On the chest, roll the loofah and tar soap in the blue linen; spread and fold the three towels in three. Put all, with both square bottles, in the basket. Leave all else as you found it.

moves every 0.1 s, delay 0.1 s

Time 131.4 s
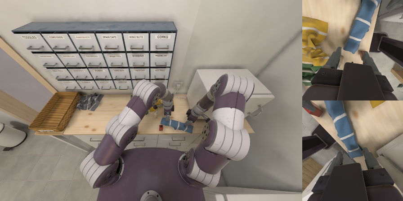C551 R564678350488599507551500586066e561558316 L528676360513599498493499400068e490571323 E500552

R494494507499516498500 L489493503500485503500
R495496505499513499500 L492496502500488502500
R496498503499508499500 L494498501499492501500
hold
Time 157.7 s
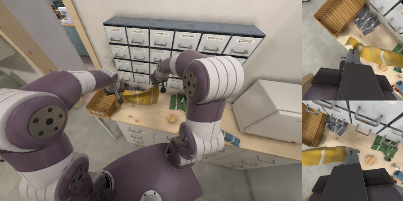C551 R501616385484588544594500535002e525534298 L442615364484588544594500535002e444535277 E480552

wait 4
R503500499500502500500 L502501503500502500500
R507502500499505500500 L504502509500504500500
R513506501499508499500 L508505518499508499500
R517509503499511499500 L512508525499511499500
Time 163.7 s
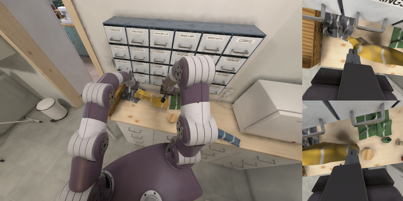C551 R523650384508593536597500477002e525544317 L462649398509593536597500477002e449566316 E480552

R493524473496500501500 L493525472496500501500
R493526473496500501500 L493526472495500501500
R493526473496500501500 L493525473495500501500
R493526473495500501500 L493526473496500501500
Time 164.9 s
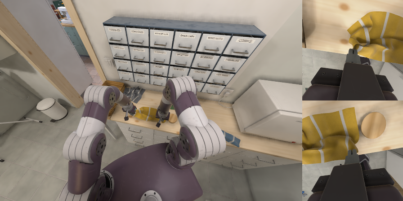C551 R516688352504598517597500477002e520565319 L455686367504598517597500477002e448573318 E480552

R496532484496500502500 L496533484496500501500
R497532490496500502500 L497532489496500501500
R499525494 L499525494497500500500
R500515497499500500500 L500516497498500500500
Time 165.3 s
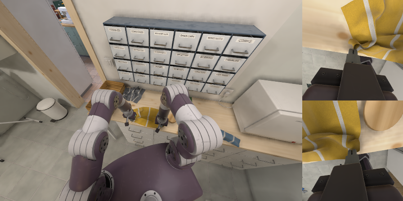C551 R515700348503599511597500477002e519574322 L454699362503599511597500477002e448580322 E480552

R499506498 L500506497
hold
hold
R500499499
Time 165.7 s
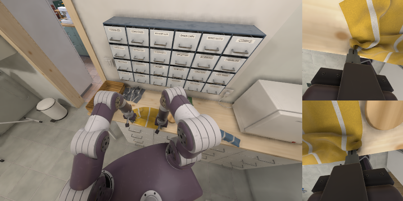C551 R515703347503599511597500477002e518579323 L454702362503599510597500477002e449584323 E480552

L499500499
hold
R500500499 L500500499
R500502500 L500502500
R500504501 L500504501
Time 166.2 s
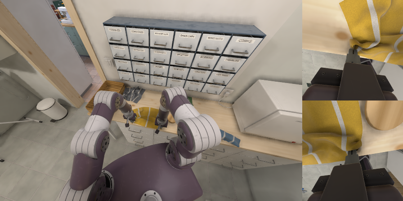C551 R515704347503599510597500477002e518579323 L454702362503599510597500477002e449585323 E480552

R500505501 L500504501
R500504500 L500503500
L500503499
hold
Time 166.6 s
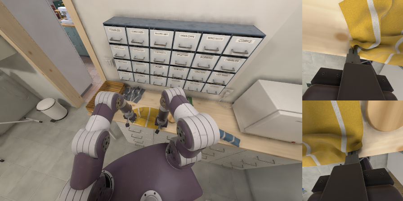C551 R515705348503599511597500477002e518581324 L454704363503599510597500477002e449586324 E480552

hold
R502501499500500500510 L498503500500500500510
R504501499500500500516 L496503500500500500516
R504501499 L495503500
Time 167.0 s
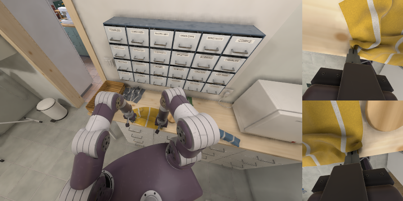C551 R515705348503599511597500477012e518581324 L453703363503599510597500477002e448586324 E480552

R504501498500500500508 L495501500500500500508
R505501497 L495501500
R505501497500500500508 L495501499500500500507
R505501497 L495501499
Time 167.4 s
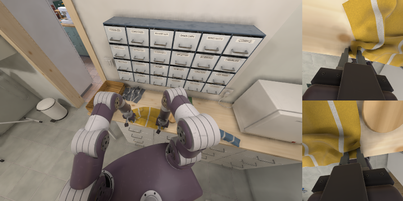C551 R517705348502599511597500477034e520580324 L451704363503599510597499477034e447586324 E480552

R505501498 L495501500
hold
hold
hold
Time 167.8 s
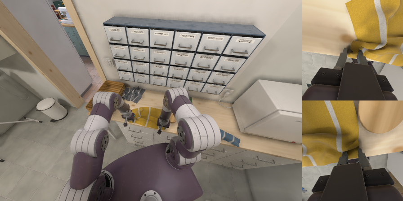C551 R518705347502599510597501477034e521580324 L450704364503599510597499477034e446586325 E480552

R501495498 L499496499
R501489498 L499490499
R501479499 L498480499
R502471499 L497472499
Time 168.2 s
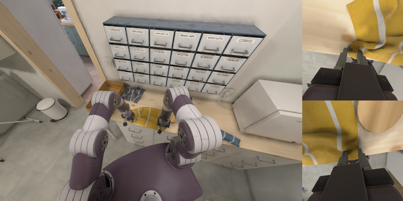C551 R519702347502599510597500477034e521578323 L450701363503599510597499477034e446585323 E480552

R506469500498500500500 L493471500499500501500
R510472502496500500500 L490473503497500501500
R513477505496500501500 L488477505496500501500
R514481505496500501500 L488482505495500501500
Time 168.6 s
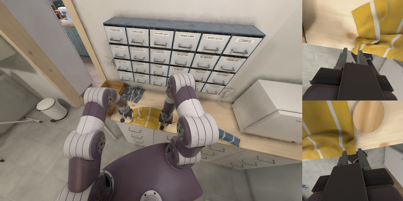C551 R523688349501600507597501477034e524562330 L446688365502600507597500477034e443575320 E480552

R514484504495500501500 L488485504495500501500
R511488502496500500500 L490488501
R507494501498500500500 L494493501498500501500
R505494501499500500500 L495494500
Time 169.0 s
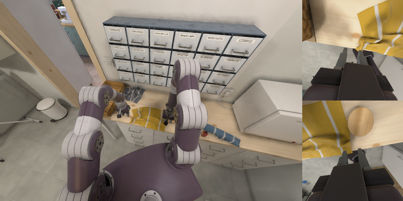C551 R527683350500600502597500477034e528557337 L442683366501600502597500477034e441573319 E480552

R504496500499500500500 L495495500498500500500
R502499498499500500500 L497497500499500500500
hold
R500499499
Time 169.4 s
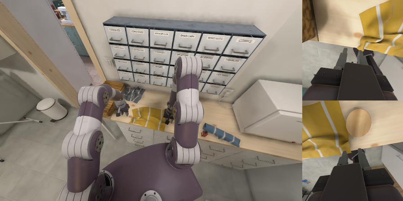C551 R529682350500600500597500477034e529555340 L440682366500600500597500477034e440573320 E480552

hold
hold
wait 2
R498499501501498500500 L500500498
R496499504502495500500 L501501498
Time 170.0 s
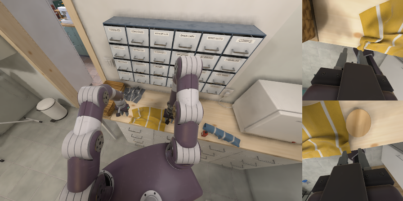C551 R529682350500600501597500477034e530555340 L440682366500600500597500477034e440573320 E480552

R493500509502491500500 L503502497501500500500
R491500513503488500500 L504502496
R494499509502492500500 L503501497501500499500
hold
